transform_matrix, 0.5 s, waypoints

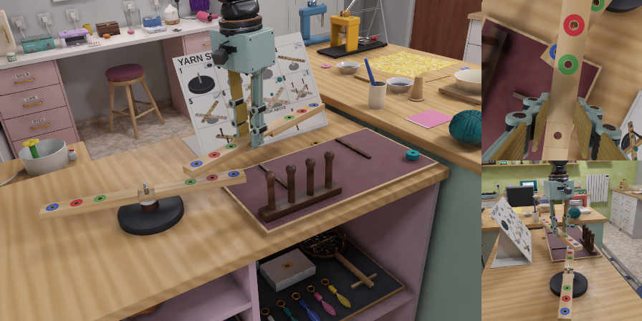R 852 87 137, 0 -1 -100, 96 27 0, 35. Camera 69 482 555, 79 -37 -49, -46 -88 -8
matrix: -0.267 0.964 -0.002 0.852 0.964 0.267 -0.007 0.087 -0.006 -0.004 -1.000 0.137; gripper: 0.035

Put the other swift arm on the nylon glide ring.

matrix: -0.747 0.665 0.001 0.839 0.665 0.747 0.000 0.237 -0.001 0.000 -1.000 0.153; gripper: 0.027
